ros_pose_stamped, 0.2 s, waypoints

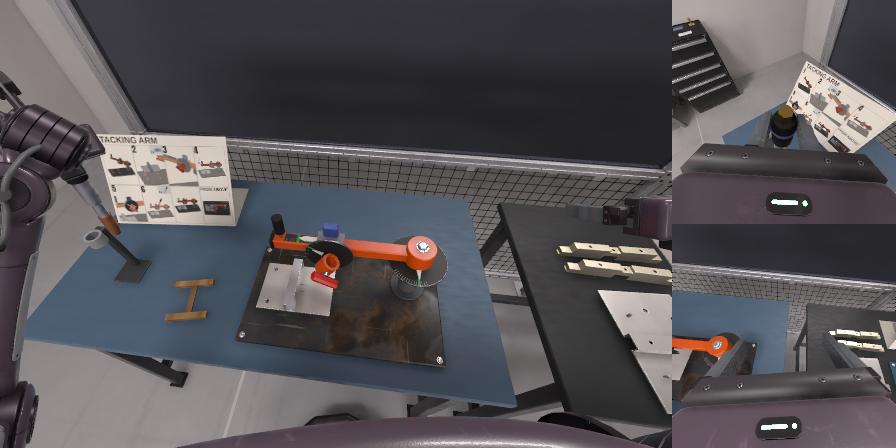R 382 -462 454, 74 -13 -66, -7 -99 11, 110. L 592 452 453, 60 61 -52, 66 -74 -11, 34. Base. Head -5 50. Camera 131 -7 767, 63 -6 -77, -9 -100 0
right_pose: {position: {x: 0.3817, y: -0.4618, z: 0.4542}, orientation: {x: 0.912, y: -0.011, z: 0.404, w: 0.066}}
right_gripper: {position: 0.1100}
left_pose: {position: {x: 0.5921, y: 0.4522, z: 0.4534}, orientation: {x: -0.826, y: -0.283, z: -0.436, w: 0.218}}
left_gripper: {position: 0.0343}
base: {forward: 0.0000, left: 0.0000, turn_left: 0.000}
head: {pan: -0.092, tilt: 0.879}

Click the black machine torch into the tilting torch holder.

right_pose: {position: {x: 0.3815, y: -0.4619, z: 0.4542}, orientation: {x: 0.912, y: -0.011, z: 0.405, w: 0.066}}
left_pose: {position: {x: 0.5796, y: 0.3965, z: 0.4507}, orientation: {x: -0.844, y: -0.218, z: -0.445, w: 0.208}}
left_gripper: {position: 0.0000}
base: {forward: 0.0002, left: -0.0001, turn_left: 0.000}
